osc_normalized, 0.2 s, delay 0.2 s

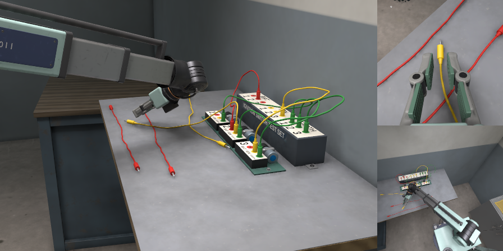R 539 444 51, -55 60 -58, 74 67 0, 19. Base. Camera 343 -805 478, 25 90 -35, 96 -27 0

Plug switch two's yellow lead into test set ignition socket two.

[-0.034, 0.032, -0.073, 0.000, 0.000, -0.009, 0.61, 0.000, 0.000, 0.000]
